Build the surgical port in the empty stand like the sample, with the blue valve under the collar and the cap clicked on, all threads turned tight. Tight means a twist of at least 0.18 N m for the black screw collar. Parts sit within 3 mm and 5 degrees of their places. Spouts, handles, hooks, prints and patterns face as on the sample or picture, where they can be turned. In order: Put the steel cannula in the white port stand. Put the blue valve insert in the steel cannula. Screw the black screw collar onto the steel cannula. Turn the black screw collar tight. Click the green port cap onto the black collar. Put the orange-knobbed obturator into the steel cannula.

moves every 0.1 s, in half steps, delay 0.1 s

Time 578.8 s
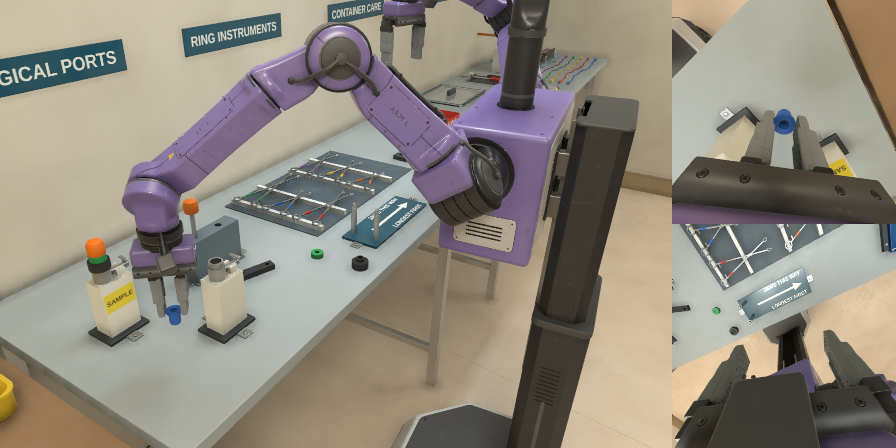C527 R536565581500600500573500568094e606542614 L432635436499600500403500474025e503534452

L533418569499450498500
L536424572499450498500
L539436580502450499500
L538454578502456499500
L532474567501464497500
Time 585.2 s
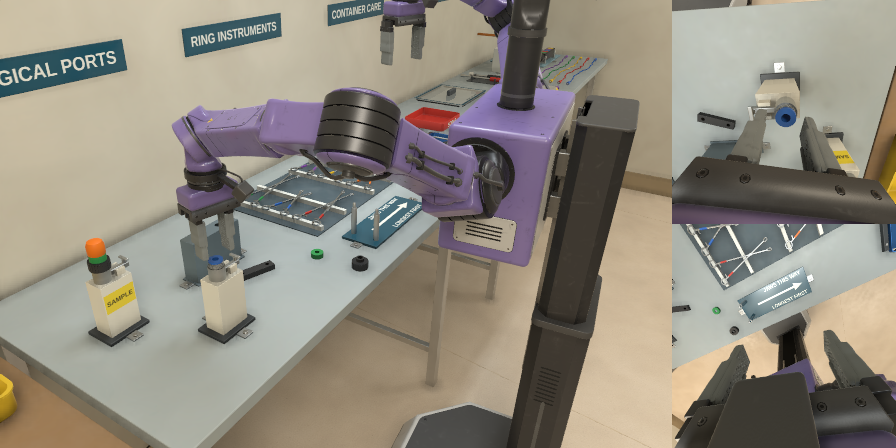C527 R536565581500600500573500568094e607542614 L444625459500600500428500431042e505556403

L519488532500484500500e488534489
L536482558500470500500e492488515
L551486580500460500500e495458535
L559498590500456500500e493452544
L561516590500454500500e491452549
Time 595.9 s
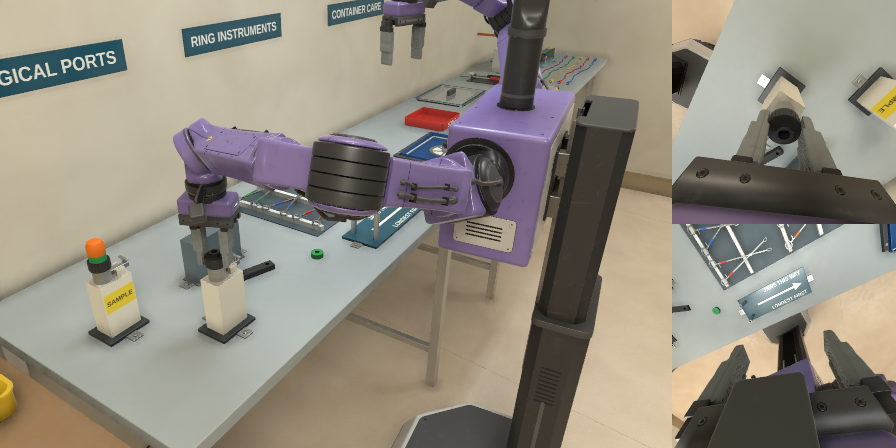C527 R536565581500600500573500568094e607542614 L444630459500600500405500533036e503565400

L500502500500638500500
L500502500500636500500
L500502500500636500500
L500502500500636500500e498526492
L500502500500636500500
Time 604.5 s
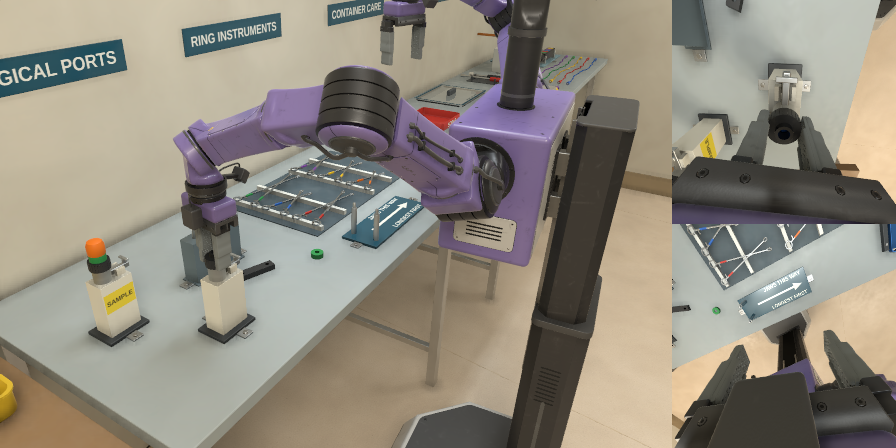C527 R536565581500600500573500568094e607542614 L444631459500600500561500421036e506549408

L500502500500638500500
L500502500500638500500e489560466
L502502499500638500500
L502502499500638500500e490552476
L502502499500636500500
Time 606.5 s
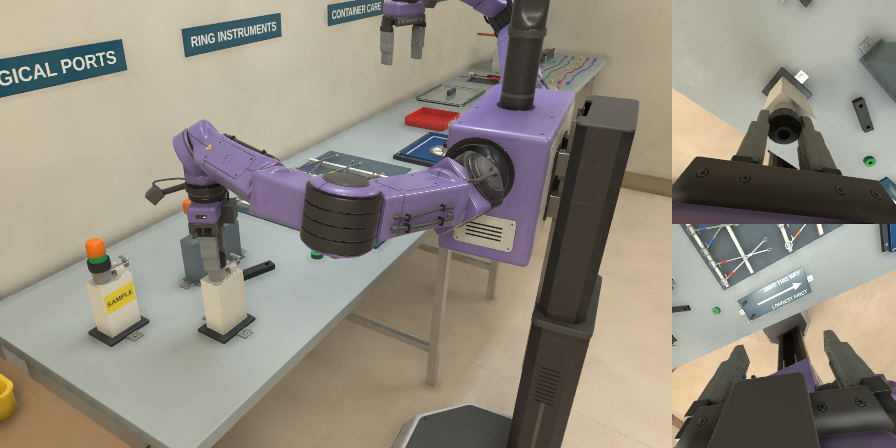C527 R536565581500600500573500568094e606542614 L444631459500600500524500597036e501575397

L500500500500634500500
L500500500500624500500
L500500500500608500500
L500500500500574500500
hold
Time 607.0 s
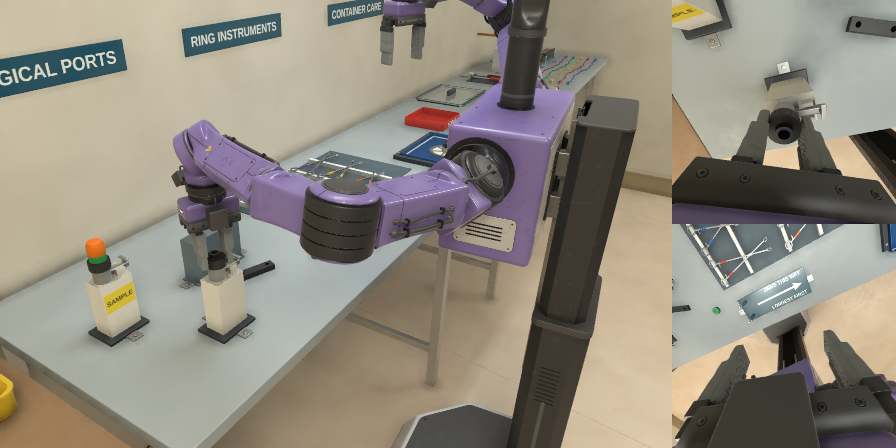C527 R536565581500600500573500568094e606542614 L444631459500600500589500546036e501577397

hold
hold
hold
L502500499500500500512
hold
hold
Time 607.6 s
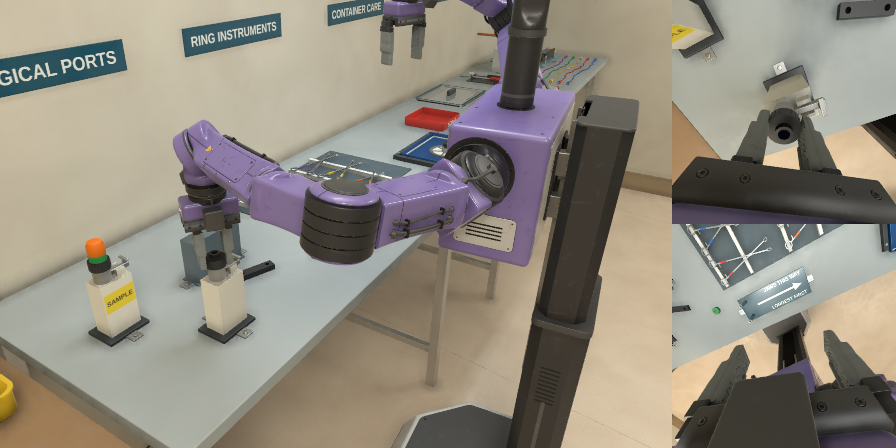C527 R536565581500600500573500568094e606542614 L444631459500600500591500541048e501577397

L500500500
hold
L500500500500486500500
L500500500500466500500
L500500500500432500500
L500500500500398500500
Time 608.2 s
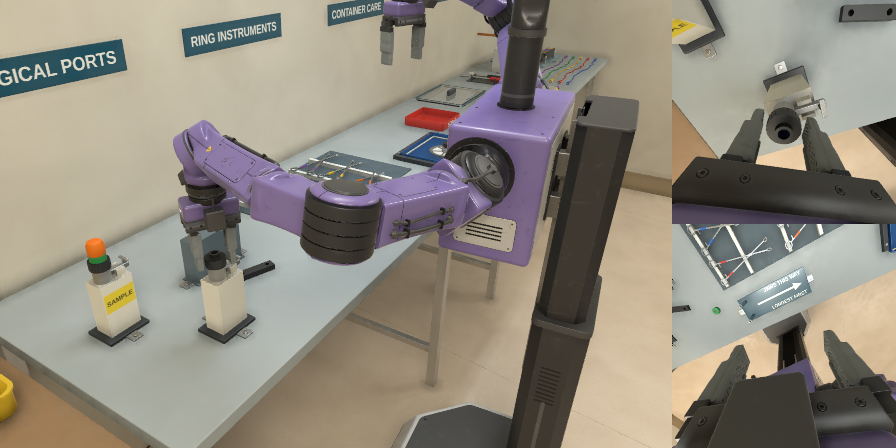C527 R536565581500600500573500568094e606542614 L444631459500600500586500551048e501577397

L500500500500376500500
L500498500500366500500e502494499
L500500500500364500500
L500500500500364500500
L500500500500364500500
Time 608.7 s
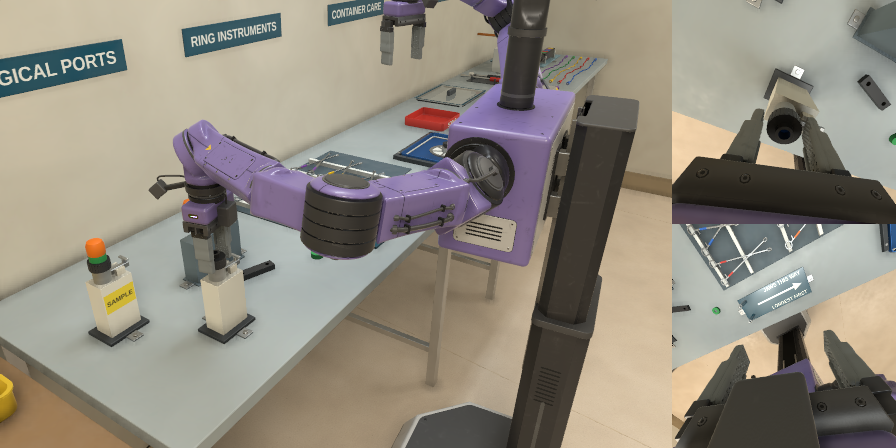C527 R536565581500600500573500568094e606542614 L444631459500600500512500599048e501575397

L500500500500364500500
L500498500500364500500
L500498500500364500500e503488501
L500500500500364500500
L500500500500364500500
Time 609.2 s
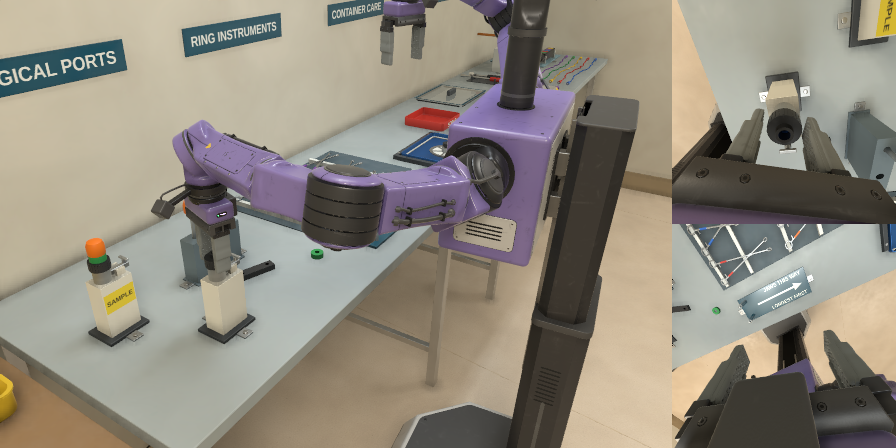C527 R536565581500600500573500568094e606542614 L444631459500600500429500571048e502572398

L500500500500364500500
L502500499500362500500e504480505
L502500499500362500500
L500500500500364500500
L500498500500364500500e505470509
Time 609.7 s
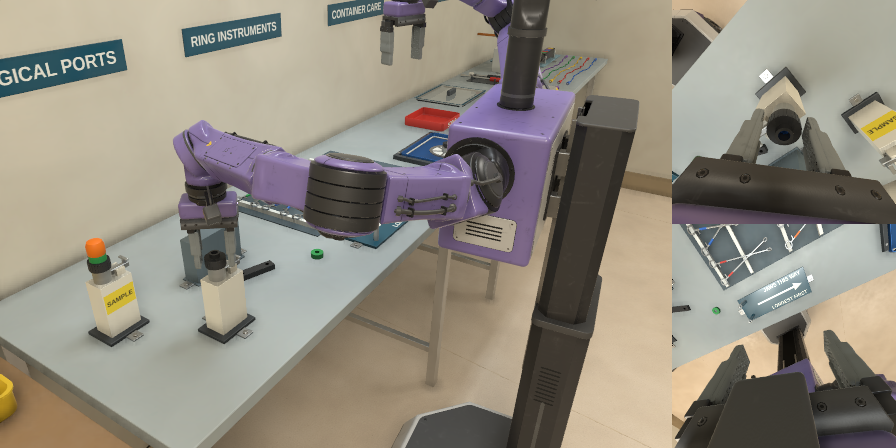C527 R536565581500600500573500568094e606542614 L444631459500600500405500468048e502567399

L500500500500364500500
L500500500500364500500e504466513
L500500500500364500500
L500498500500364500500e508458518
L500498500500364500500
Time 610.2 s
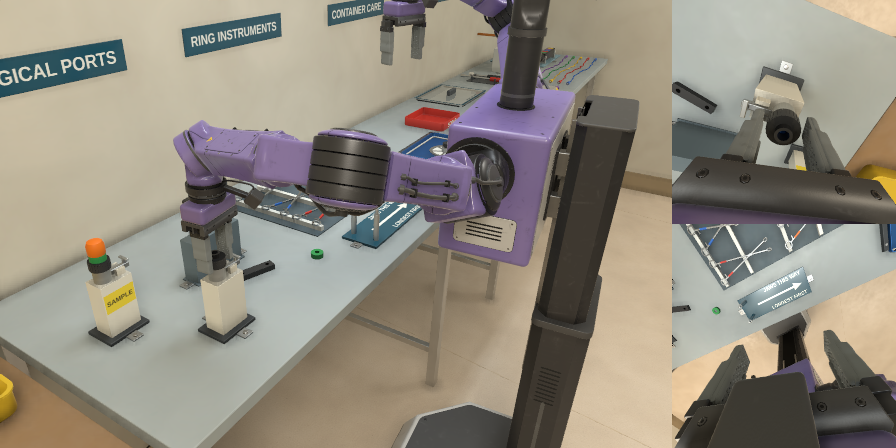C527 R536565581500600500573500568094e607542614 L444631459500600500476500403048e504559402

L502500499500364500500e509452527
L500500500500364500500
L500500500500364500500e512448536
L500498500500364500500
L500498500500364500500e513446546
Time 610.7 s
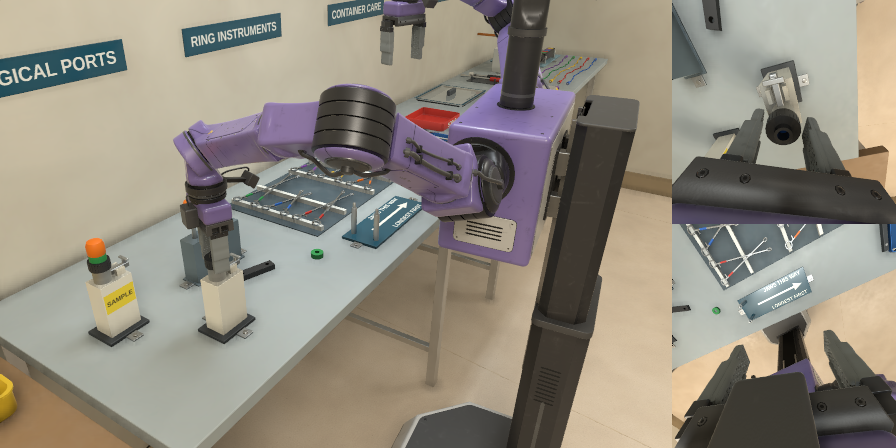C527 R536565581500600500573500568094e606542614 L444631459500600500562500422048e505550408

L500498500501364502500
L500500500501364502500
L502500499500366500500e520428601
L502500499500376500500e522428627
L500498500500392500500e522438638
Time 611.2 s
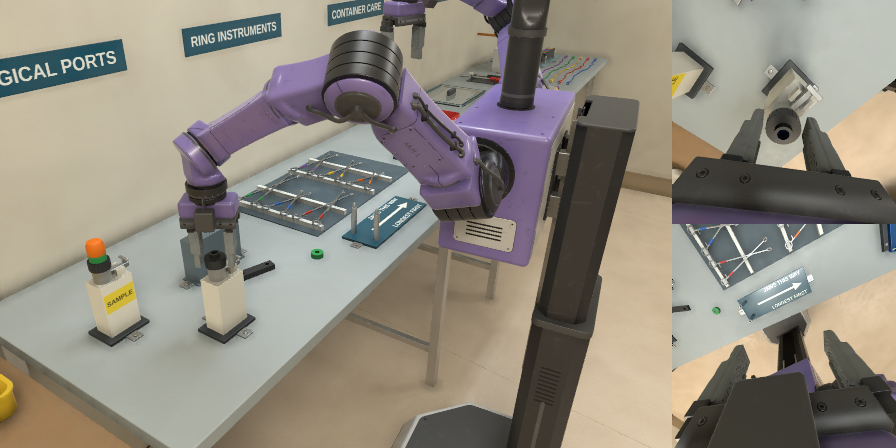C527 R536565580500600500573500568094e606542614 L444631459501600500598499520048e509533427

L498498501501428502500
hold
L499500498500488500500
L499500498500498500481
hold
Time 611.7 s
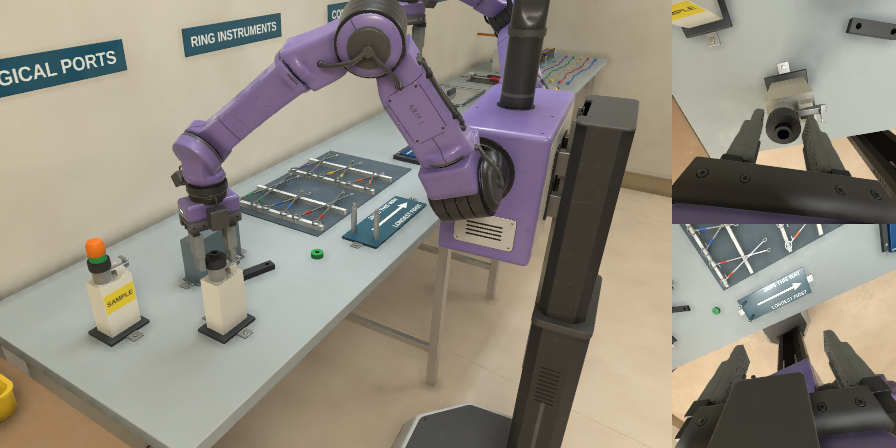C527 R536565581500600500573500568094e607542614 L444631459500600500582500558048e511529439

hold
hold
L501500502500502500500e501500508
L500500500500514500500e501498515
L500502500500534500500e500498519
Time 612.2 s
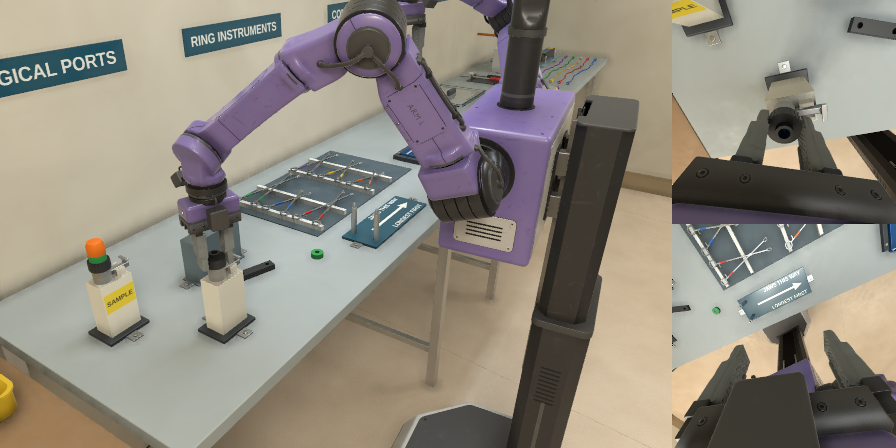C527 R536565580500600500573500568094e606542614 L444631459500600500582500557037e511529441

L500502500500570500500e499500503
L501502502500602500500
L501502502500624500500
L501502502501632497500e489524426
L501502502501636497500
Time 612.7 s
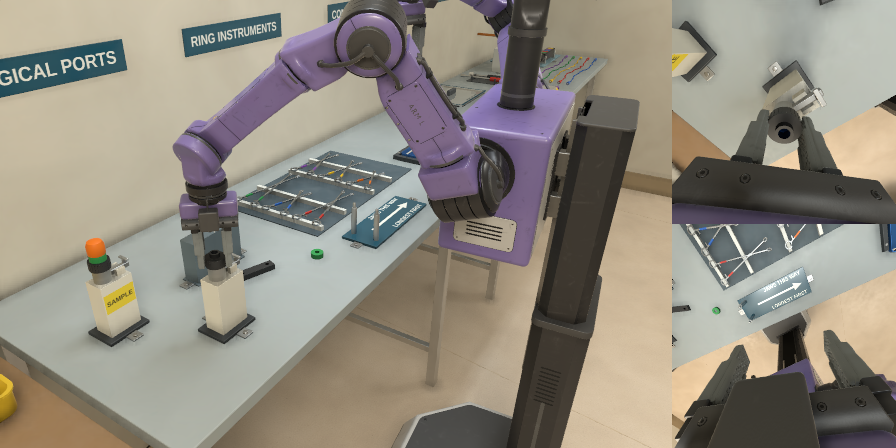C527 R536565581500600500573500568094e606542614 L444631459499600499600501499037e510530436

L503502501501636497500e486538416
L503502501501638497500
L503502501501638497500e485546423
L503502501501638497500
L503502501502636499500e484562423
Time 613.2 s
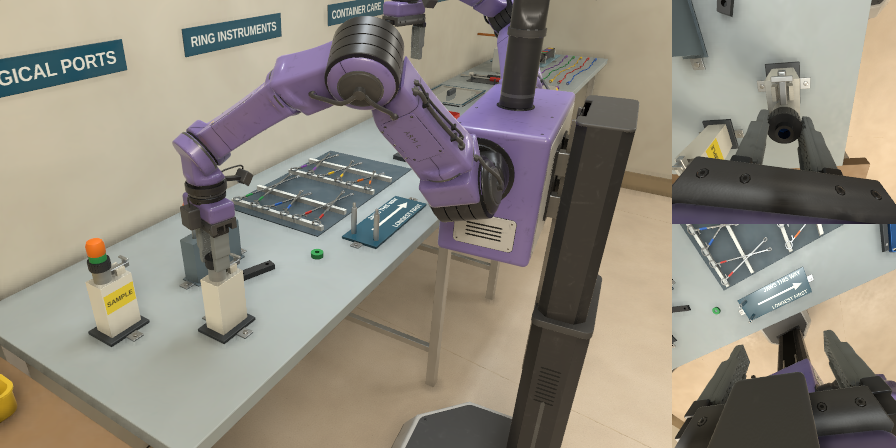C527 R536565581500600500573500568094e607542614 L444631459500600499552500415037e508538420

L503502501502636499500e484568425
L503502501502636499500
L502502499502636499500e487566445
L502502499500636500500
L502502499500636500500e489562459
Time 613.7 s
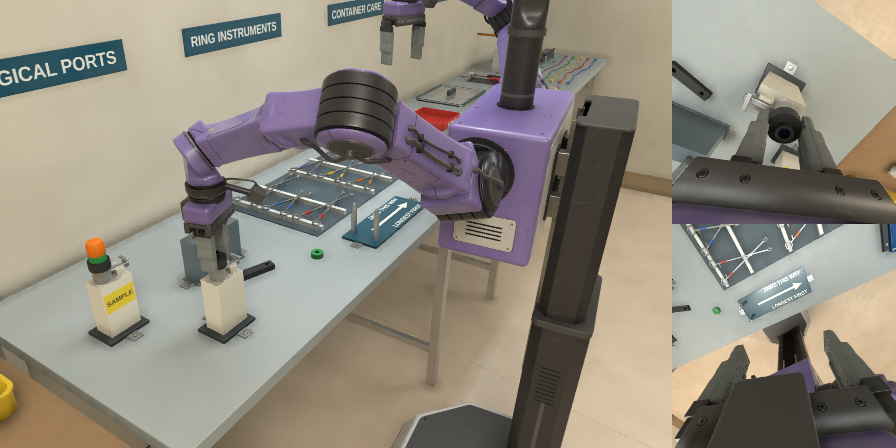C527 R536565581500600500573500568094e607542614 L444631459500600500456500410037e505551407

L500502500500638500500
L500502500500638500500e488558470
L499502498500636500500
L499500498500636500500
L499500498500636500500
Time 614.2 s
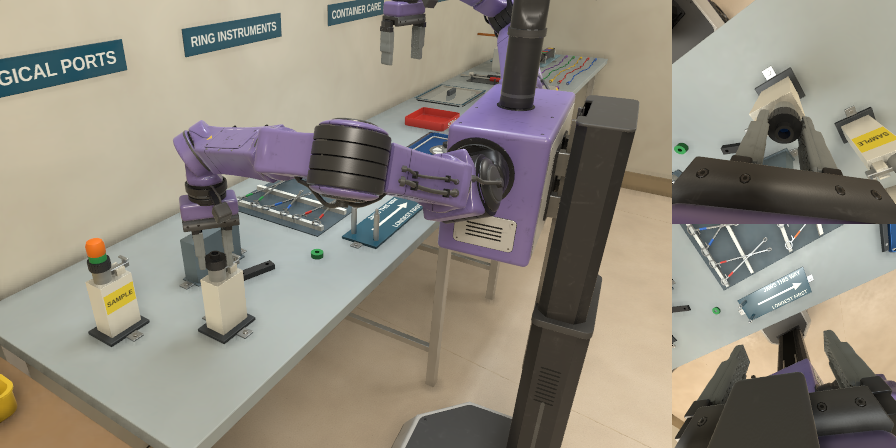C527 R536565581500600500573500568094e607542614 L444631459500600500401500490037e503562401

L500500500500636500500e495540485
L500500500500636500500
L502500499500636500500
L502500499500636500500
L500500500500636500500
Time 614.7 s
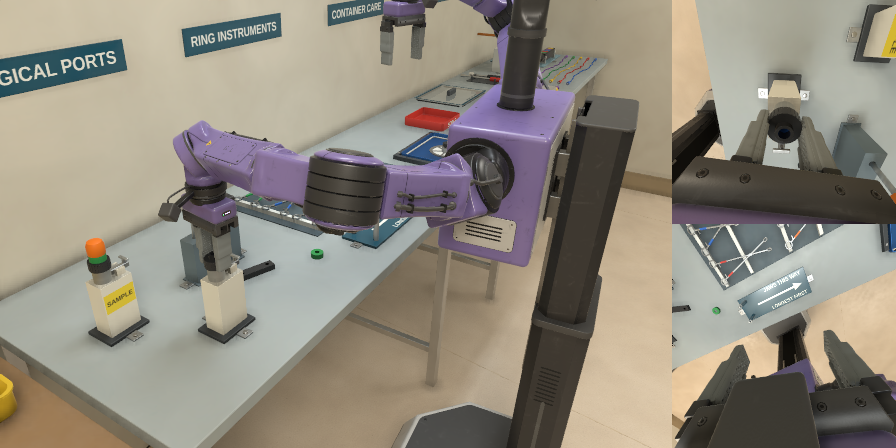C527 R536565581500600500573500568094e606542614 L444631459500600500438500578037e502569399

L500500500500636500500
L500500500500638500500
L500500500502638499500
L500500500502636499500
L501500502500634500500
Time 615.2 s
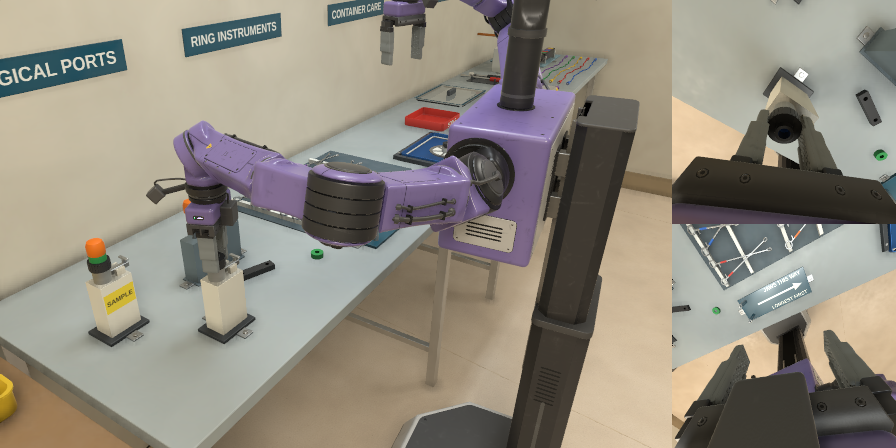C527 R536565580500600500573500568094e606542614 L444631458500600500534500594037e502572398

L501500502500624500500e497520497
L501500502500610500500
L501500502502574499500
L501500502500540500500
hold
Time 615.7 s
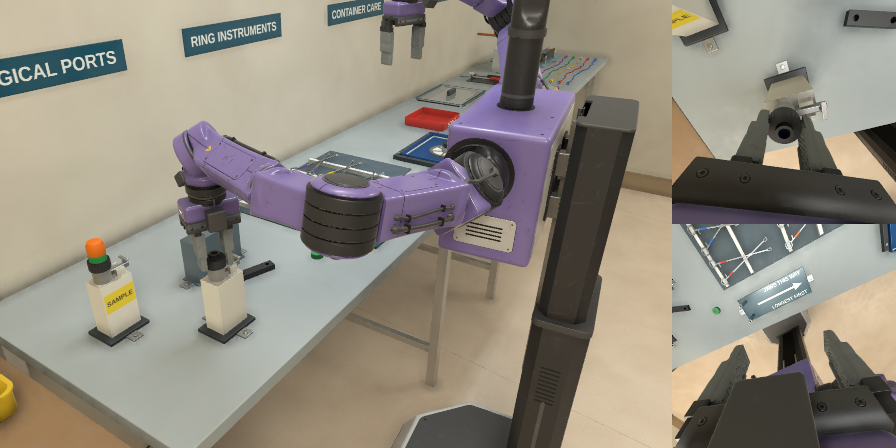C527 R536565580500600500573500568094e606542614 L444631459500600500588500547036e501575397

hold
hold
L501500502500504500518
hold
hold
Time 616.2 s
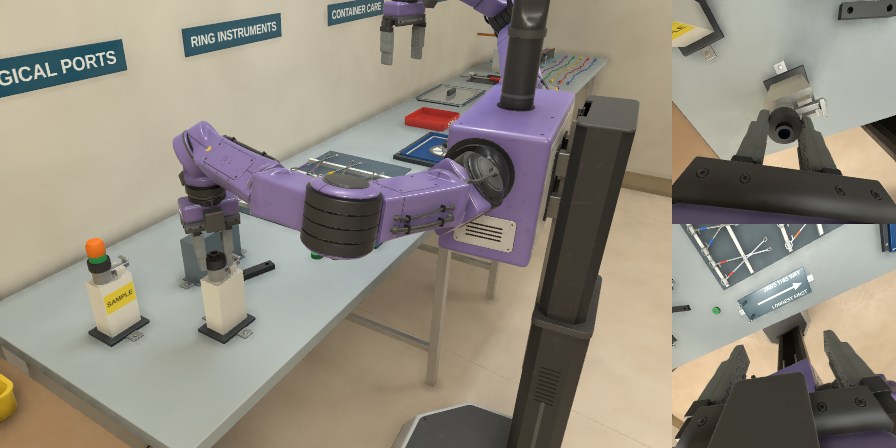C527 R536565580500600500573500568094e607542614 L444631459500600500591500542052e501575397

hold
L499498498
L501486497
L503468501
L511446515
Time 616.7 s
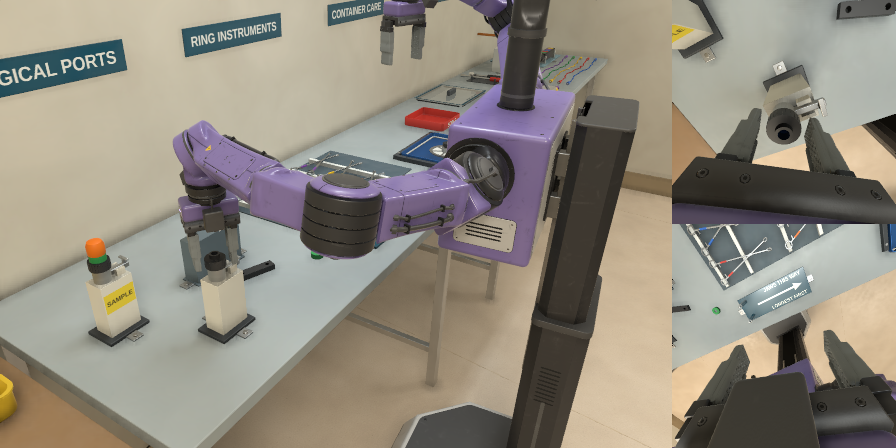C527 R536565581500600500573500568094e607542614 L444630459500600500591500541054e501575397

L522432535500500500497
L540448565
L556476589
L565514603
L567538604
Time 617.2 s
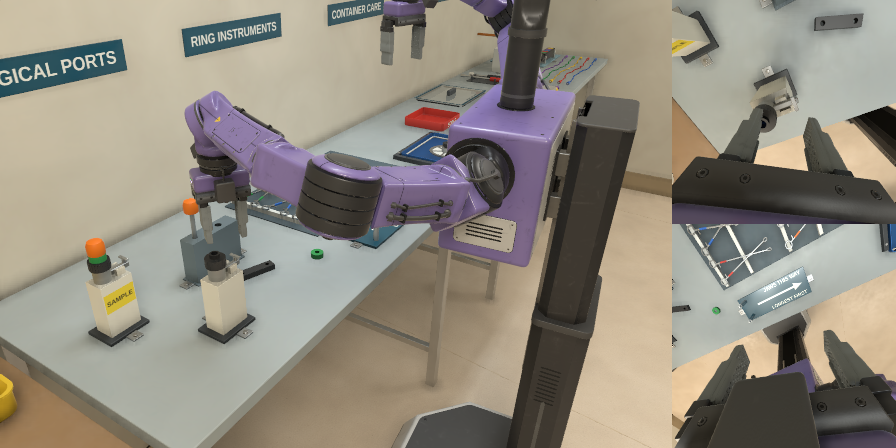C527 R536565580500600500573500568094e606542614 L451621470500600500591500541051e499567403

L565556603
L564564601e465480560
L564568601e461486567
L564568601e460490576
L564568601
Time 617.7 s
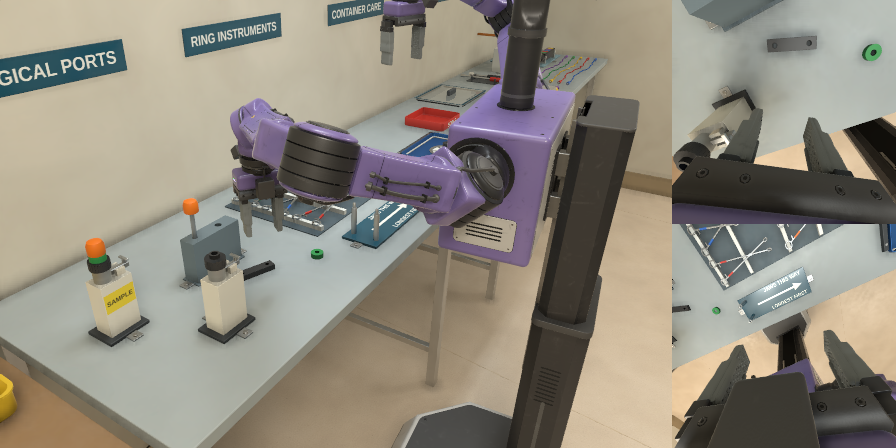C527 R536565580500600500573500568094e606542614 L463631490500600499591500541051e493563413

L564566601
L564566601
L564566599
L563566597e474510607
L560564594e479518605
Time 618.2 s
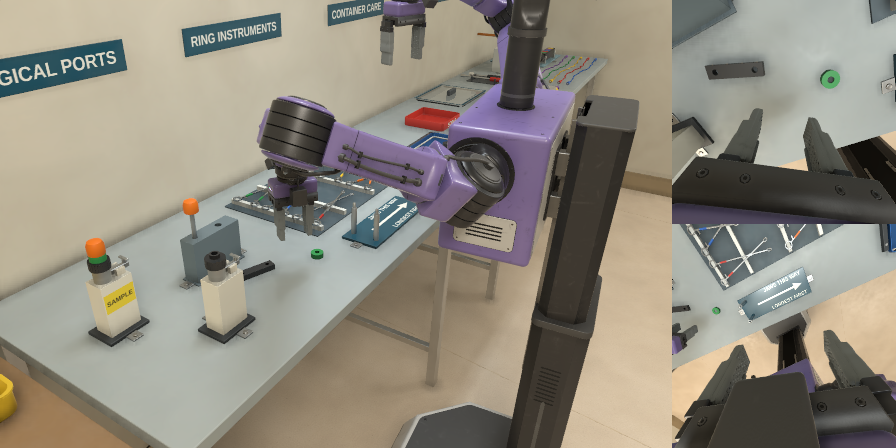C527 R536565581500600500573500568094e606542614 L478647513500600499591500541051e484561438

L548552577
L536538558
L521522533
hold
hold
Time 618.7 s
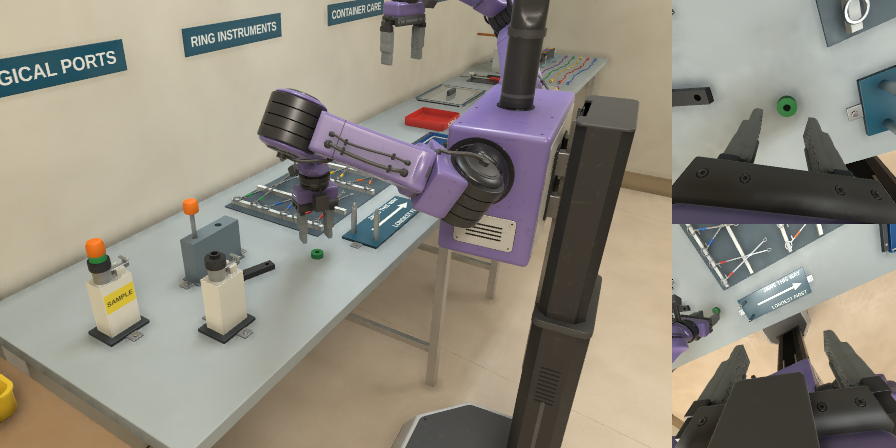C527 R536565581500600500573500568094e606542614 L486655526500600499591500541051e482563451

hold
hold
hold
L498512501
L498526501
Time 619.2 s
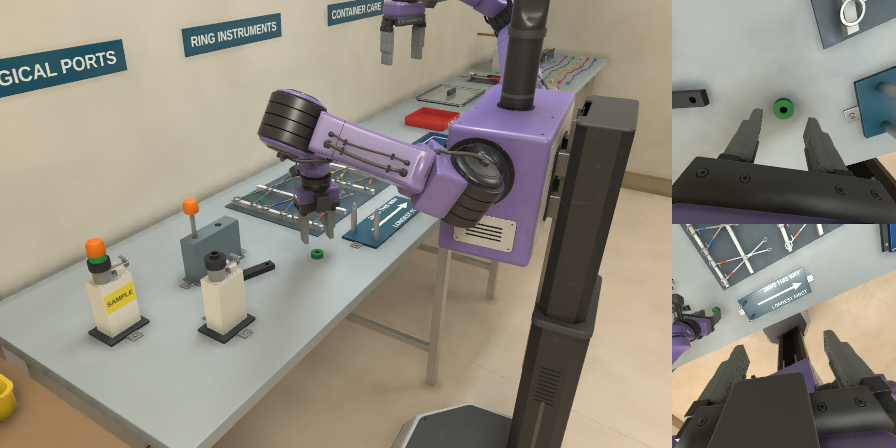C527 R536565581500600500573500568094e606542614 L487656527500600500591500541051e482563452

L497544499
L499554498
L499550498
L500538500
L500522500
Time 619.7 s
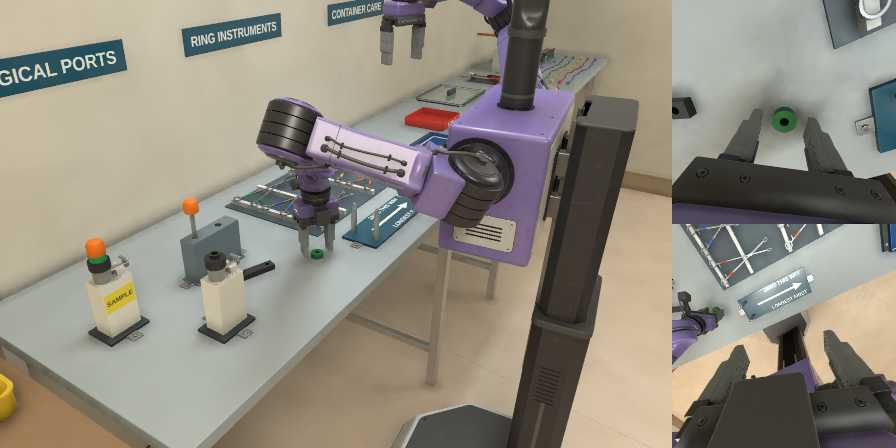C527 R536565581500600500573500568094e607542614 L486666527500600500591500541051e481568455

hold
hold
L500500500500500500460
L500500500500500500460
L500500500500500500463
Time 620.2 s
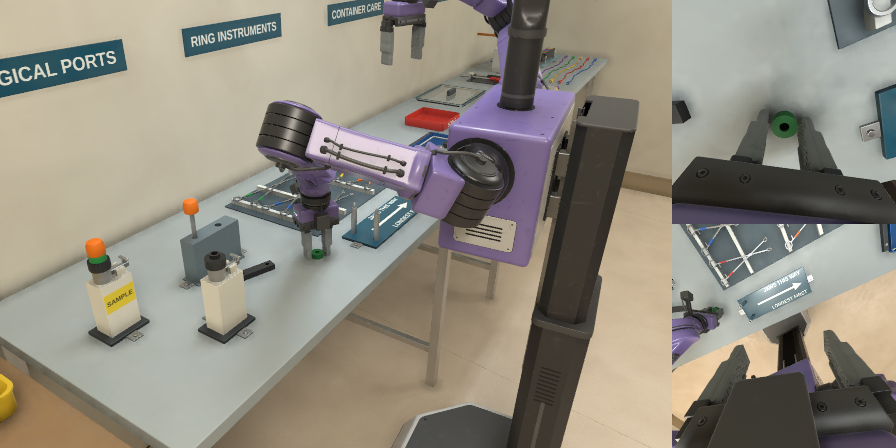C527 R536565581500600500573500568094e606542614 L486667527500600500591500541029e481569455

hold
L500498500
L499484498
L496468493e502488480
L483446474500492500500e505474452
L469432449500484500500e510468427
L457424426500478500500e515464405
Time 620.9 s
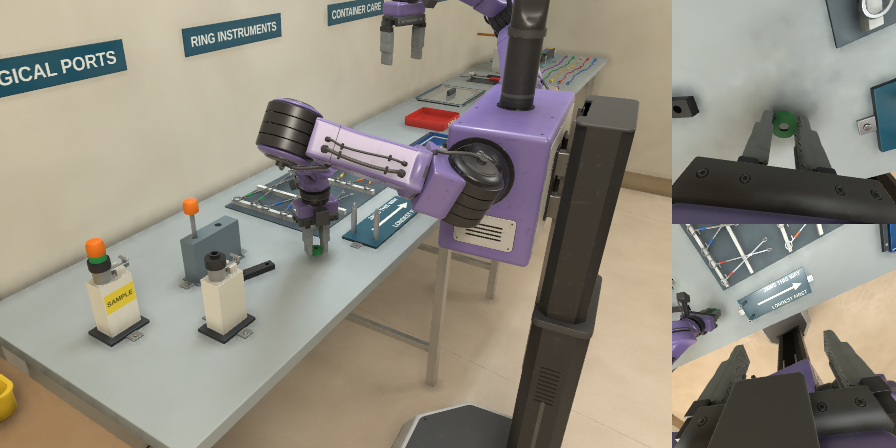C527 R536565581500600500573500568094e606542614 L485661524500600500590500543029e482565449

L448424412500474500500e522470394
L444426405500472500500e528476390
L443428403498472501500e533484393
L443430403497472499500
L443430403497472499500
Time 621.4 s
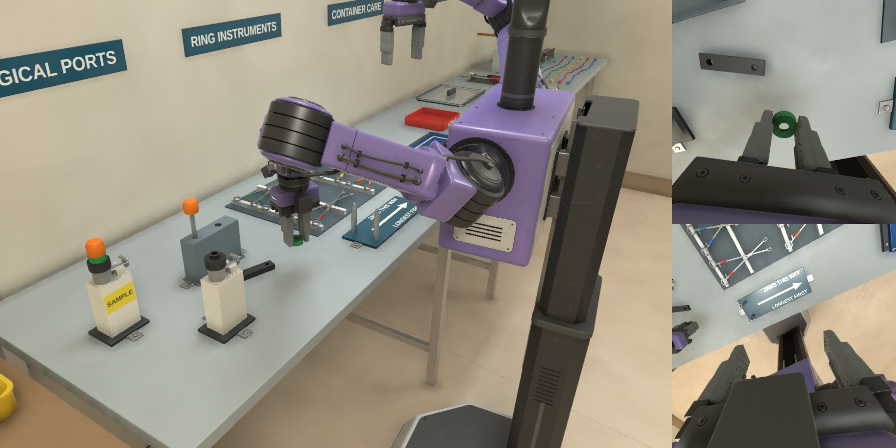C527 R536565581500600500573500568094e607542614 L474645506499600501581500559029e488560425

L443428401497472499500
L443428401498472501500
L443428401498472501500
L441430401498472501500
L440434400497472499500
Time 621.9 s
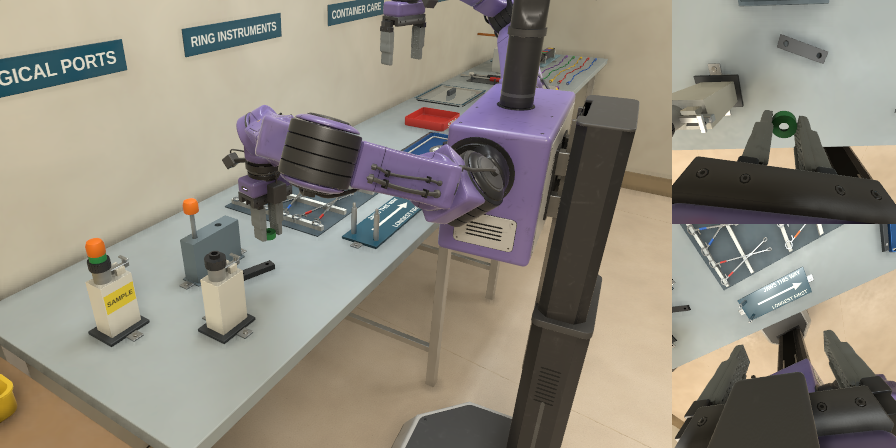C527 R536565581500600500573500568094e606542614 L462630485500600501567500574029e497561408

L440440398497472499500e533526447
L439448396497472499500
L440456400498472501500
L450468417498478501500
L466480440498484501500
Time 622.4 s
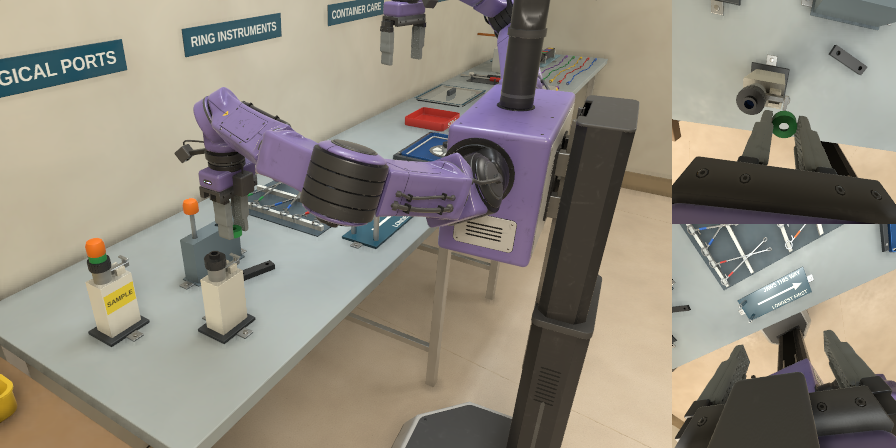C527 R536565581500600500573500568094e606542614 L450619466500600501552499585029e502566399

L481494466
L491500484
L496504495
hold
hold
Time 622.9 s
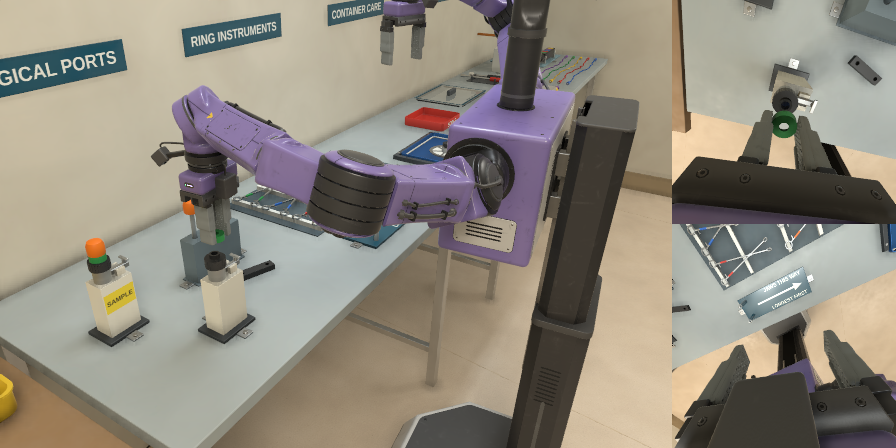C527 R536565581500600500573500568094e606542614 L446617458500600500546500589029e504568397

hold
L497512503
L494526506
L490536508
L489536506502500499500
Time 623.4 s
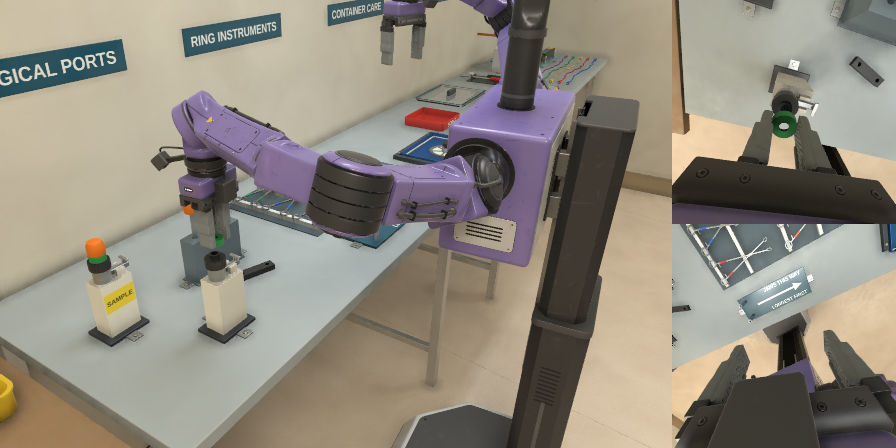C527 R536565581500600500573500568094e606542614 L445621458500600500546500589029e503568398

L493528504
L498518501
L500510500
L502506499
L500506500
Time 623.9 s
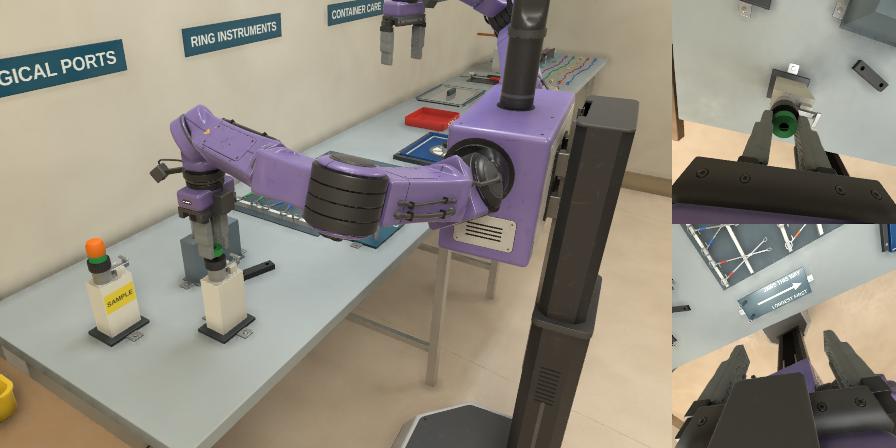C527 R536565581500600500573500568094e606542614 L444625459500600500546500589029e502569398

L500506500
hold
hold
hold
L501508502
L501518502
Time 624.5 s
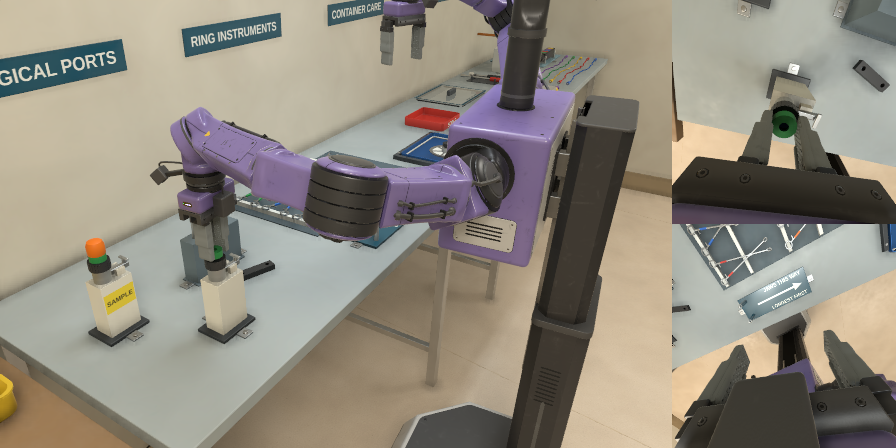C527 R536565581500600500573500568094e606542614 L444626459500600501546499589029e502569398

L500524500
L500526500
L500528500
hold
hold
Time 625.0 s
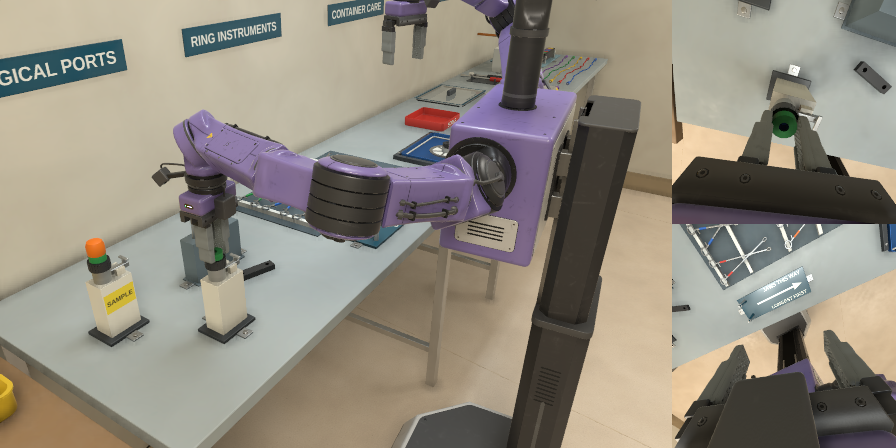C527 R537565581500600500573500568094e606542614 L444627459499600500546500589029e502570398

hold
L500512500
L500502500499500496518
L500500500
hold
L502496499
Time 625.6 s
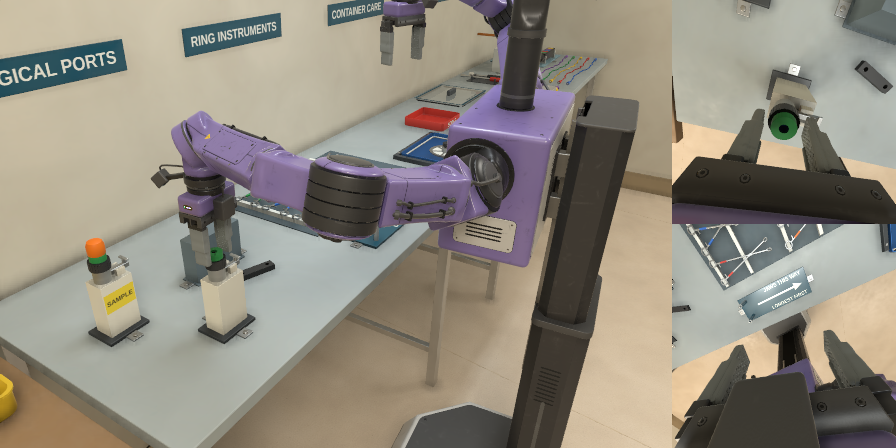C527 R536565581500600500573500568094e606542614 L444627459500600500546500589047e502569398

L502492499
L502480499
L497466505500498500507
L483452533500494500500
L469446567500490500500
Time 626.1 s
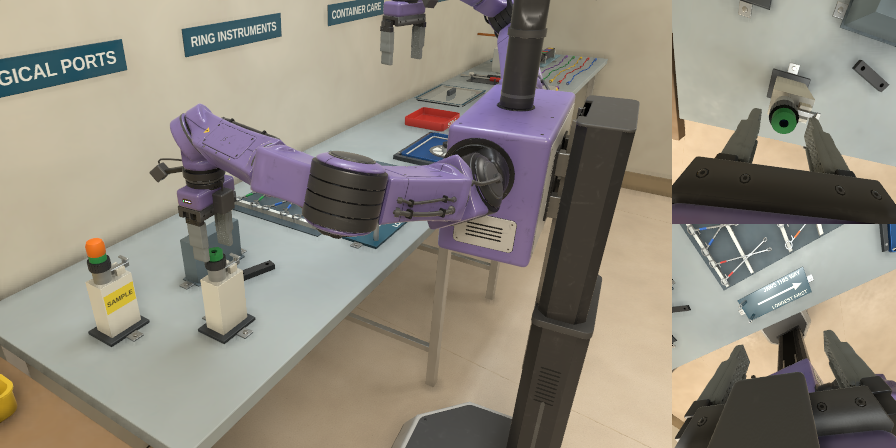C527 R536565580500600500573500568094e606542614 L443622460500600500545500589054e502566400

L454454599500488500500
L446468620500486500500e447444616
L441480630501484502500
L439484631503482501500
L441484629503482501500
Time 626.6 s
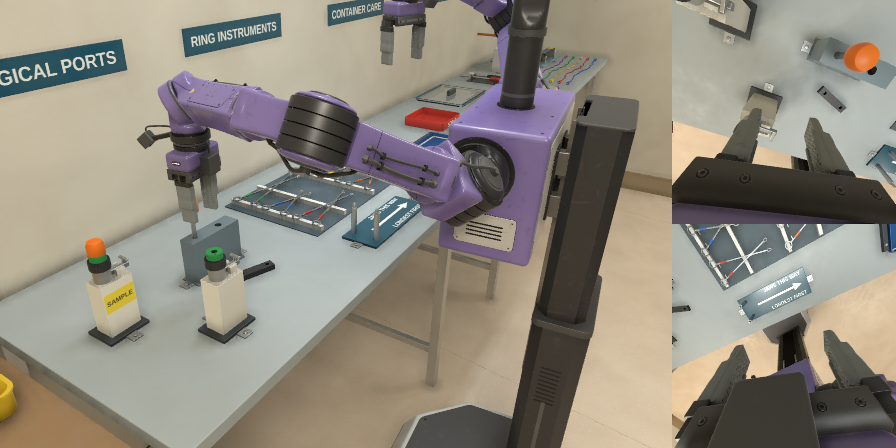C527 R536565581500600500573500568094e606542614 L432615483501600499535500594054e491554425

L443484623503484501500
L455488603501488502500
L468492576501490502500
L481496540
L492498515
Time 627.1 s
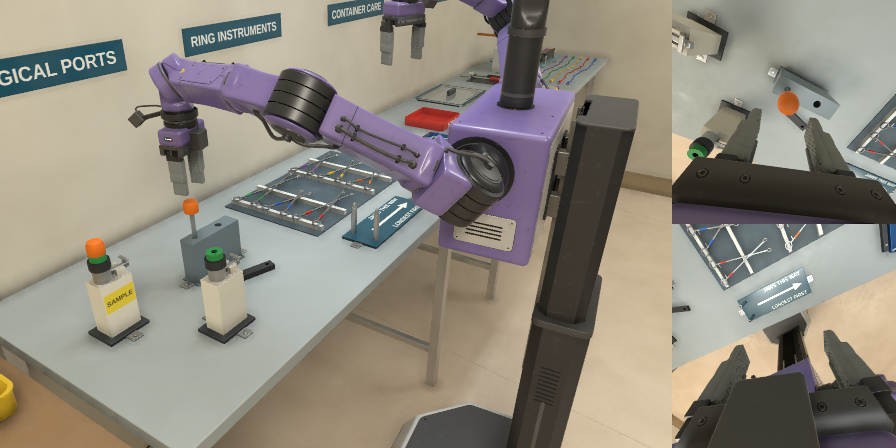C527 R536565581500600500573500568094e607542614 L423613504501600500527500596054e486555448

hold
hold
hold
hold
L496512499
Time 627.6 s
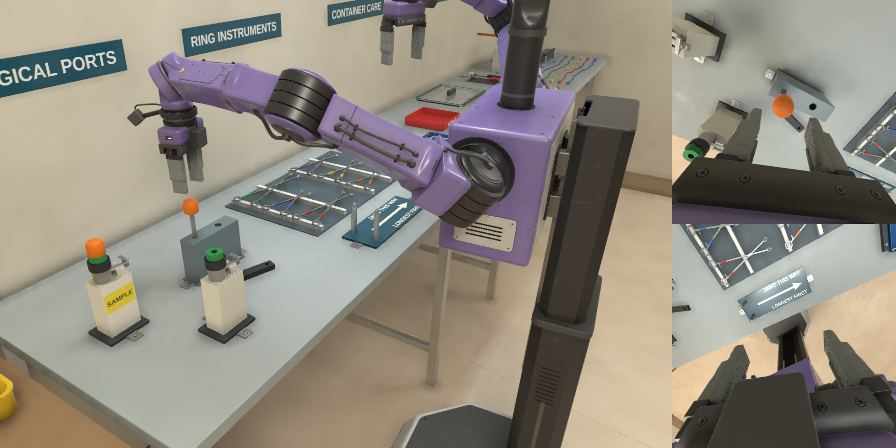C527 R536565581500600500573500568094e606542614 L423612504500600500526500596054e486555448

L495528497
L495548497
L497562499
L498558501
L500544500
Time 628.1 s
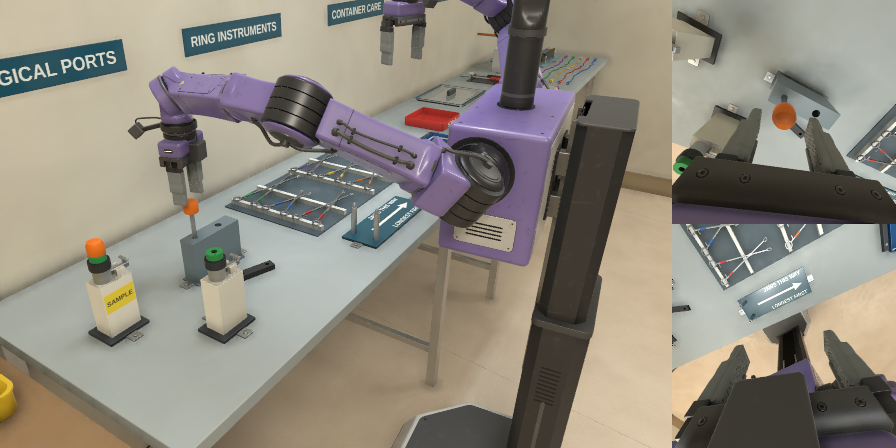C527 R536565581500600500573500568094e607542614 L422620504500600500526500596054e485557448

L500524500
hold
hold
L500500500500500500460
L500500500500500500460
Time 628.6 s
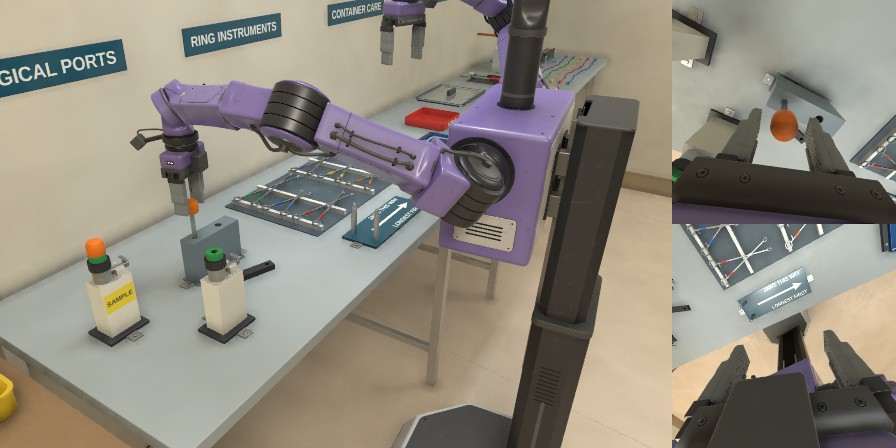C527 R536565581500600500573500568094e606542614 L422625504500600500526500596054e484559448

L500500500500500500460
L500500500500500500490
L500498500500500500490
L500482500500500500490
L500460500
L500420500
L502388499e515474508
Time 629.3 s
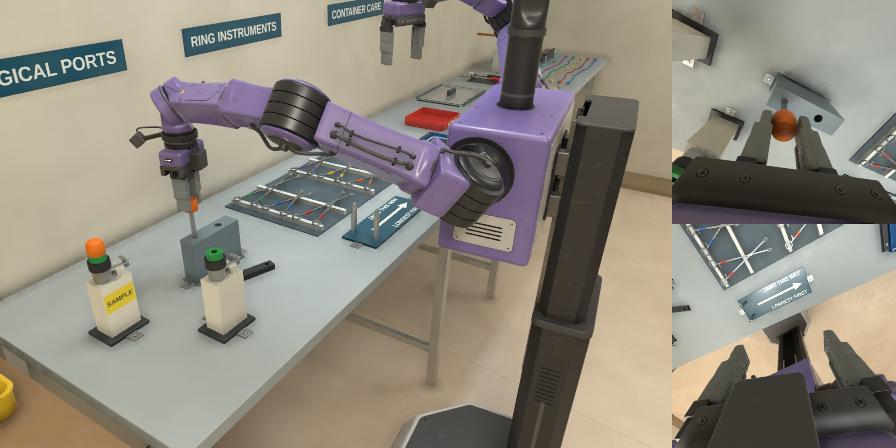C527 R536565581500600500573500568094e606542614 L422621503500600500526500596030e485557448

L503366497
L506362487
L520380458
L538406423
L552428395
